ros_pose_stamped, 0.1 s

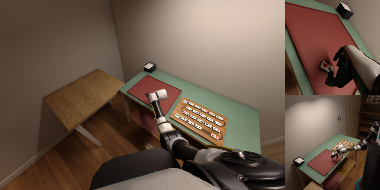R 579 -257 44, 0 1 -100, 97 -26 -1, 21, tips 16 22 106, 17 72 108, 6 44 74, -10 40 66, -22 39 59. Base. Camera 70 -19 744, 64 -14 -75, -21 -98 0
pose: {position: {x: 0.5790, y: -0.2573, z: 0.0438}, orientation: {x: -0.794, y: -0.608, z: -0.001, w: 0.004}}
gripper: {position: 0.0207}
thumb: {thumb_x: 0.0165, thumb_y: 0.0219, thumb_z: 0.1064}
index: {index_x: 0.0166, index_y: 0.0716, index_z: 0.1080}
middle: {middle_x: 0.0062, middle_y: 0.0438, middle_z: 0.0744}
ring: {ring_x: -0.0098, ring_y: 0.0399, ring_z: 0.0661}
little: {little_x: -0.0216, little_y: 0.0391, little_z: 0.0595}
base: {forward: 0.0000, left: 0.0000, turn_left: 0.000}

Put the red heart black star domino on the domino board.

pose: {position: {x: 0.5813, y: -0.2552, z: 0.0438}, orientation: {x: -0.801, y: -0.599, z: 0.000, w: 0.000}}
gripper: {position: 0.0213}
thumb: {thumb_x: 0.0165, thumb_y: 0.0215, thumb_z: 0.1063}
index: {index_x: 0.0164, index_y: 0.0716, index_z: 0.1079}
middle: {middle_x: 0.0062, middle_y: 0.0438, middle_z: 0.0745}
ring: {ring_x: -0.0099, ring_y: 0.0398, ring_z: 0.0660}
little: {little_x: -0.0214, little_y: 0.0391, little_z: 0.0595}
base: {forward: 0.0001, left: 0.0000, turn_left: 0.000}
